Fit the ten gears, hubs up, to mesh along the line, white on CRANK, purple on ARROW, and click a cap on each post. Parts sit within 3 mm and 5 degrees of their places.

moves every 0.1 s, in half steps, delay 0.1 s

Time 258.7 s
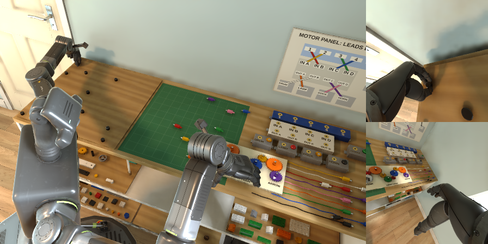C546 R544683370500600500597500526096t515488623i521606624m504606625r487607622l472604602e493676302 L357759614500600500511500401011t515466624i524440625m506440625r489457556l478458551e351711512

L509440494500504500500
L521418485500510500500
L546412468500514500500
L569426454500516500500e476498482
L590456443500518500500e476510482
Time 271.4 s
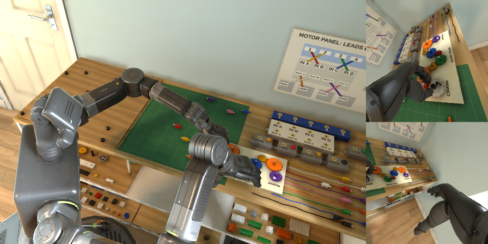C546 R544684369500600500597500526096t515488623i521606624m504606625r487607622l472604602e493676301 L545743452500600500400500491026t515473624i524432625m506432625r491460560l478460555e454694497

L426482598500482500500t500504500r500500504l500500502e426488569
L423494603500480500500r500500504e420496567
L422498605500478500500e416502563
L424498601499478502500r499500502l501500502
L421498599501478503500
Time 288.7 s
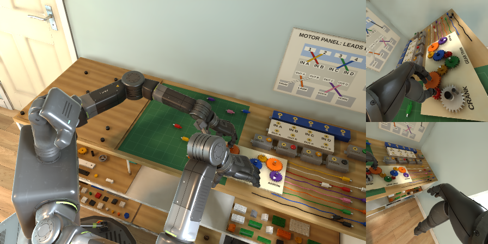C546 R543683369500600500596500526096t515488623i521606624m504606625r487607622l472604602e493676302 L557749459511599500401511500019t514470624i524436625m506436626r490460566l478460559e457699493

L500516504t502502502e500498500
L500498504t502503502e499488502
L494492501501500503500
L486492500500500507500t502503501
L477496499501500510500
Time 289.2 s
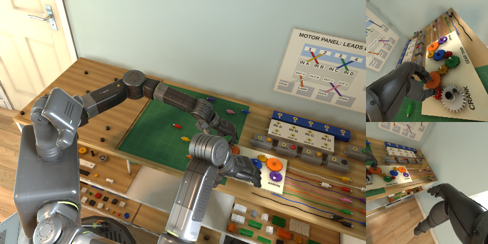C546 R545684370499600500597501526096t515488623i521606624m504606625r487607622l472604602e493676302 L557749459508600500400508500020t515470625i524436625m506436626r490460566l478460559e457697494

L474502500501500513500t500501500
L479516499501500510500t499499499
L491524499
L496522500
L500510500
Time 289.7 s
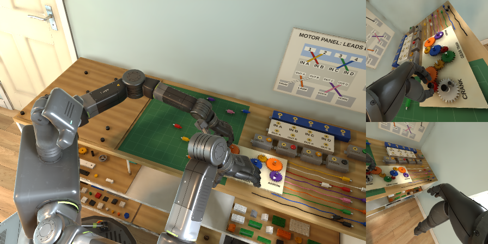C546 R544683370500600500597500526096t515488623i521606624m504606625r487607622l472604602e493676302 L553752459500600500400500500020t516471625i524436625m506436626r490460566l478460559e457698494

L497502501
hold
hold
hold
Lt500497500i499502500m501503500
Lt500495500i499505500m501505500
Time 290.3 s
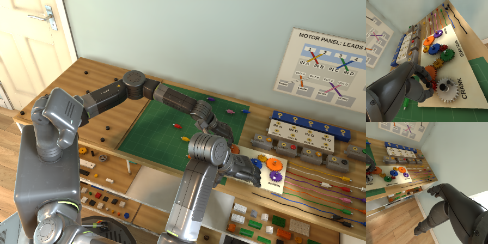C546 R544683370500600500597500526096t515488623i521606624m504606625r487607622l472604602e493676302 L553753459500600500400500500019t515471624i524436625m506436626r490460566l478460559e457698494

hold
Lt500497499i500501500m500502499
L498498499t500494498i500501499m499502498r500500498l501500499
Lt500492497i500502499m499503498r500500497l501500497
Lr500500497
Li500503499m500503499r500500497l501500497
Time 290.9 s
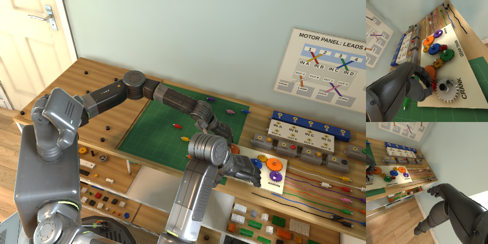C546 R544683370500600500597500526096t515488623i521606624m504606625r487607622l472604602e493676302 L553753459500600500400500500011t515467624i524440625m506440625r490460563l479460557e457698494

L500494500r500500497
L500492500r500500497l500500498
L497490501r500500497l500500498
L497490501500500500500l500500498
Li499501500r500499497l500499498
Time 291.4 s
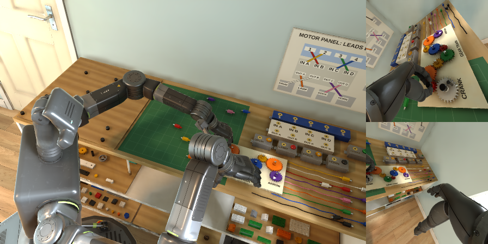C546 R544684370500600500597500526096t515488623i521606624m504606625r487607622l472604602e493676302 L553753459500600500400500500011t515467624i524440625m506440625r490460559l479460554e457698494

Li499502500l500499498
hold
Lr499499499l500499499
Lt500496499i500501499m500502499r500499500
Lt500499500i500500499m500501500r500500501l500500501
L498490499t500501500i500499500m500499500r500501501l500501501
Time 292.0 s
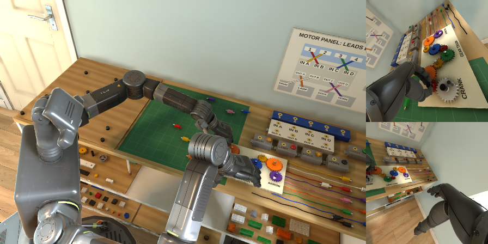C546 R544683370500600500597500526096t515488623i521606624m504606625r487607622l472604602e493676302 L553752459500600500400500500012t515468624i524440625m506440625r490459557l478459552e457698494

L498486499t500502500i500498501m500498500
L497472501t500502500i500497501m500497500
L497456501t500504500i500495500m500494500r500500501l501500501
L481444519t500509500i500490500m500490500r500500502l501501504
L452450546m500491500r500499505l500501503e462474542
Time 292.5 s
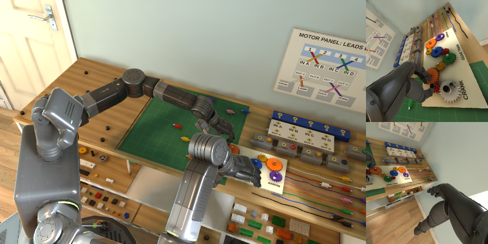C546 R544684369500600500597500526096t515488623i521606624m504606625r487607622l472604602e493676302 L552744460500600500400500500024t515473624i524433625m506433625r490460559l479460554e456695494

L427466575r500500504e430480569
L414484588t500503500r500500504l500500502
L411494593499498502500
L412498591499494502500r500500502
L411498588499488502500r500500502l500500502
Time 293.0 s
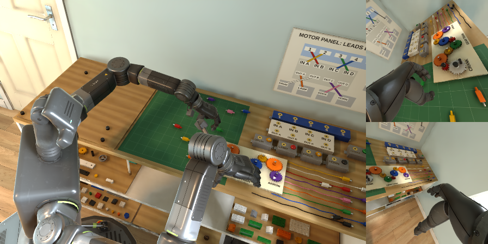C546 R544683370500600500597500526096t515488623i521606624m504606625r487607622l472604602e493676302 L533740480500600500400500498036t515479624i524428625m506428625r490460564l478460557e436693512

L408500589500482500500e401502551
L408498589500478500500
L408496586502474501500l501500501
L408496586501472503500
L408498586499472502500
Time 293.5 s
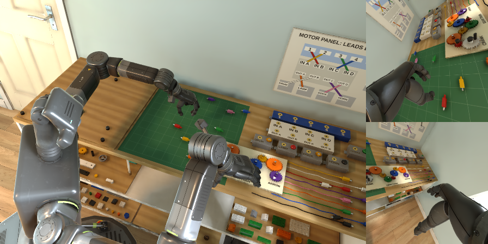C546 R544683370500600500597500526096t515488623i521606624m504606625r487607622l472604602e493676302 L511740501500600500402500479036t515479624i524428625m506428625r490460566l479461559e412695522

L406498585500470500500
L405498582500468500500
L404496581502466501500
L405498579501466503500
L403498578499466502500
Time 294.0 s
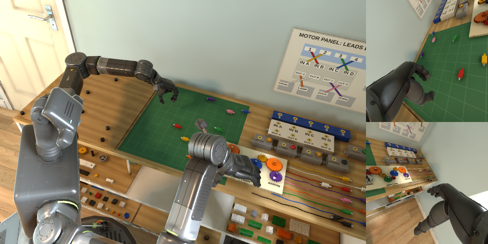C546 R544683370500600500597500526096t515488623i521606624m504606625r487607622l472604602e493676302 L487740522500600500412500453036t515479624i524428625m506428625r490460566l479461559e388699524

L401498577500464500500
L401496575500464500500
L401496575502464501500
L399496574502464501500
L397498572502464501500e431522478
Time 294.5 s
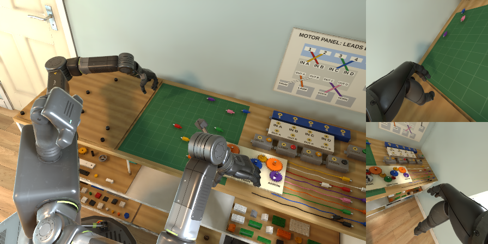C546 R544683370500600500597500526096t515488623i521606624m504606625r487607622l472604602e493676302 L463740541500600500430500429036t515479624i524428625m506428625r490460566l479461559e367703520

L397498570500464500500e437526477
L395498569500462500500
L392496569500462500500
L392498567501464503500
L393496568501466503500
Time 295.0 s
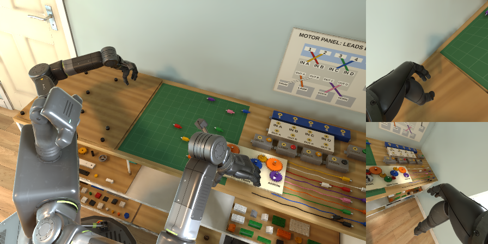C546 R544683370500600500597500526096t515488623i521606624m504606625r487607622l472604602e493676302 L437740558500600500455500411036t515479624i524428625m506428625r490460566l479461559e352708513

L396496564500466500500e458520473
L392498562500466500500
L391498561500468500500
L389498563502470501500
L392496562502472501500
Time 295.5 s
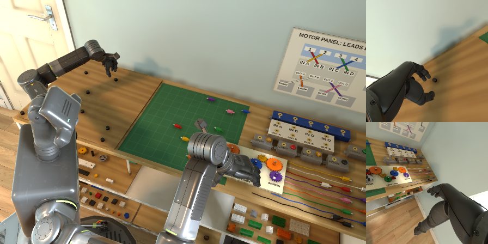C546 R544683370500600500597500526096t515488623i521606624m504606625r487607622l472604602e493676301 L410740574500600499481499402036t515479624i524428625m506428625r490460566l479461559e343712506

L391496561502472501500e480506483
L390496558500474500500e485508486
L393500558500478500500e489510488
L393506558502482501500
L407520550502488501500
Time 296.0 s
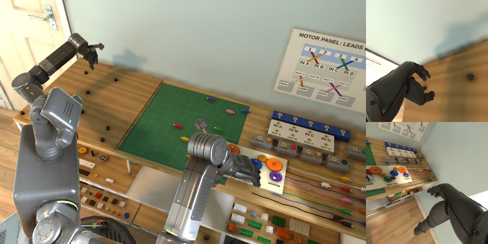C546 R544683370500600500597500526096t515488623i521606624m504606625r487607622l472604602e493676302 L384741589500600499501499400036t515479624i524428625m506428625r490460566l479461559e339713503

L428538535
L453548522
L476546511
L490538505
L497528501
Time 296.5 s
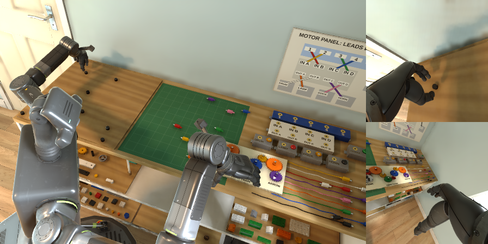C546 R544683370500600500597500526096t515488623i521606624m504606625r487607622l472604602e493676302 L372751594500600500504500400036t515479624i524428625m506428625r490460566l479461559e337715501

L498520499
L501512498
L499506497
hold
L501498498
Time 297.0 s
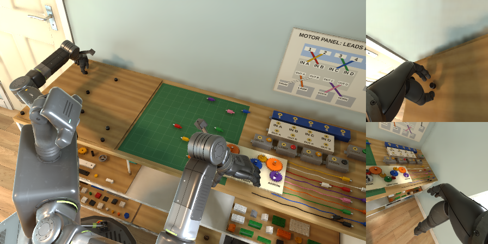C546 R544683370500600500597500526096t515488623i521606624m504606625r487607622l472604602e493676302 L372755594500600500504500400036t515479624i524428625m506428625r490460566l479461559e337715500

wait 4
L502496497
hold
L502496497
hold
hold
hold
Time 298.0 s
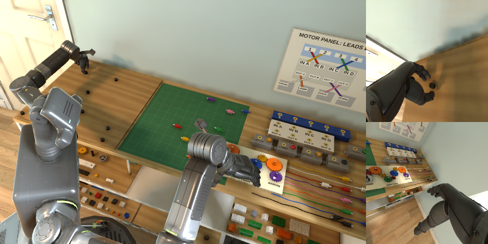C546 R544683370500600500597500526096t515488623i521606624m504606625r487607622l472604602e493676302 L373755594500600500504500400036t515479624i524428625m506428625r490460566l479461559e337715500

L501508498t500495500i500506500m500505500
L503518499t500490500i500512500m500511500
L503522499t500489500i500512500m500512500
L501516498t500491500i500506500m500505500
L501508498t500497500i500503500m500504500
Lt500502500m500501500
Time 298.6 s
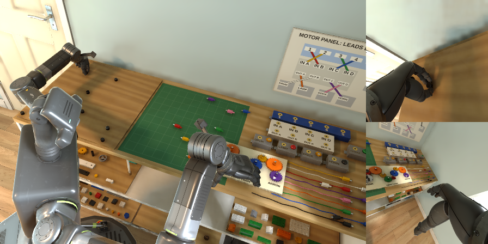C546 R544683370500600500597500526096t515488623i521606624m504606625r487607622l472604602e493676302 L373759594500600500504500400013t515468624i524440626m506439625r490460566l479461559e337716500

Lt500498499i500504499m500503499r500500499l500500499
Lt501493498i499505498m500503498r500500497l500500497
Lt501493498
Lt501493498i499504499m500504499r500500497l501500497
Lr500500497
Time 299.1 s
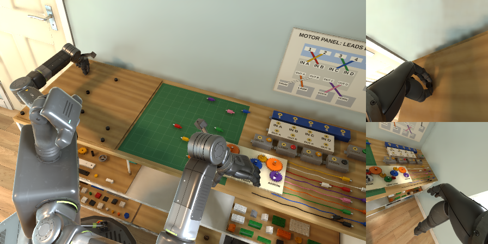C546 R544683370500600500597500526096t515488623i521606624m504606625r487607622l472604602e493676302 L373759594500600500504500400011t515468624i523442625m506441624r490460563l479461557e337716500

Ll500499498
Lr500500497l500500498
L499494497e500506500
L499480497m500503499r500500497l500499498e502504501
L505454496500502500500
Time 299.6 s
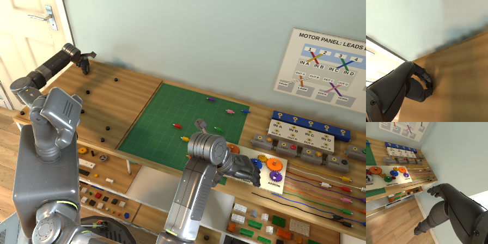C546 R544683370500600500597500526096t515488623i521606624m504606625r487607622l472604602e493676302 L373758594500600500504500400011t515468624i523442625m506441625r491460559l479460553e337717500

L516424489500508500500
L537412476500514500500t500494499r499499499l500499498
L565420461500516500500
L587444448500520500500
L601472441500522500500t500493498r500499499e509500508
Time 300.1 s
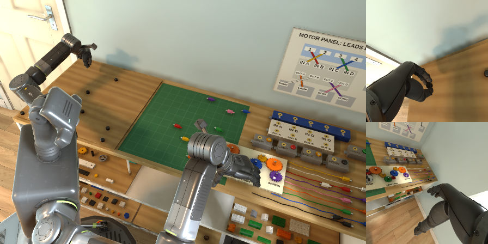C546 R544683370500600500597500526096t515488623i521606624m504606625r487607622l472604602e493676302 L384741588500600500493500400011t515468624i523442625m506441625r490459557l478458551e338713502

L609490436500522500500e512506510
L611498433500524500500
L611498433500524500500r500498499
L609500432498526499500
L608498433498526499500
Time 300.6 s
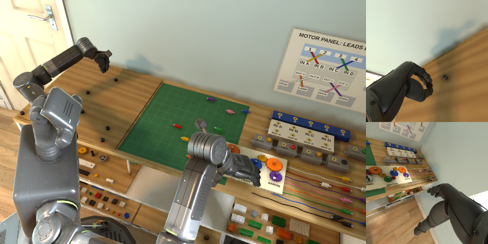C546 R544683370500600500597500526096t515488623i521606624m504606625r487607622l472604602e493676302 L411740573500600500473500404011t515468624i523442625m506441625r490457556l478458551e341712505

L608498433500528500500e538494529
L607498432500528500500
L609498429500530500500
L608496431498530499500
L605496431498530499500
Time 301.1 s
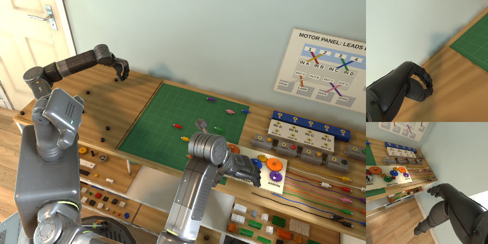C546 R544683370500600500597500526096t515488623i521606624m504606625r487607622l472604602e493676302 L438740557500600500451500413011t515468624i523442625m506441625r490457556l478458551e352709513

L606496430500530500500
L604498429500530500500
L605498427500530500500
L604496426498530499500
L602496425499532497500
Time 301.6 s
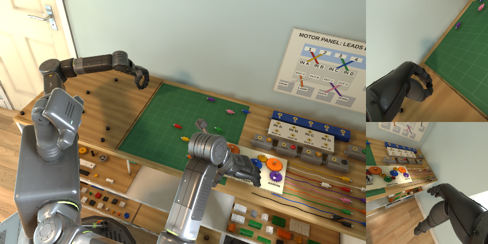C546 R544683370500600500597500526096t515488623i521606624m504606625r487607622l472604602e493676302 L464740540499600500431499428011t515468624i523442625m506441625r490457556l478458551e368704521

L603496423501532498500e584476520
L603496423501530498500e591474517
L601496422500530500500e593472514
L600500421500530500500e596476506
L599496423501530498500
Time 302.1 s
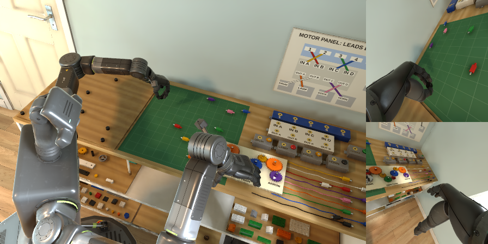C546 R544684370500600500597500526096t515488623i521606624m504606625r487607622l472604602e493676302 L489740522499600500414499449011t515468624i523442625m506441625r490457556l478458550e391698524

L597496422501528498500
L598496420498528499500
L596498419498528499500
L596498419499528497500e601486474
L597496417501526498500e604486466
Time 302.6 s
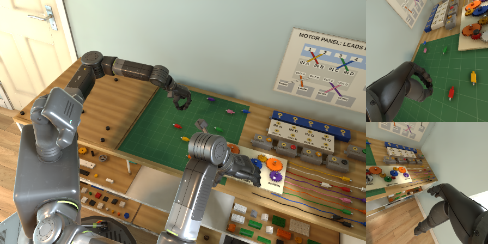C546 R544683370500600500597500526096t515488623i521606624m504606625r487607622l472604602e493676302 L514740503500600500404499471011t515468624i523442625m506441625r490457556l478458551e415694521

L596496419501524498500e604488459
L596498416500524500500e601494453
L596498416500522500500e595496447
L593496417499520497500
L593496417499520497500
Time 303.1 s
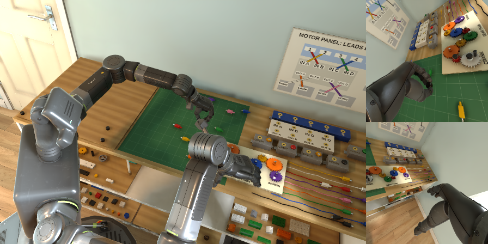C546 R544684370500600500597500526096t515488623i521606624m504606625r487607622l472604602e493676302 L538740483499600500401499490011t515468624i523442625m506441625r490457556l478458550e440693509

L593496417501518498500
L590498417501514498500
L584500423501508498500
L572504434e567506412
L555510450e552506424
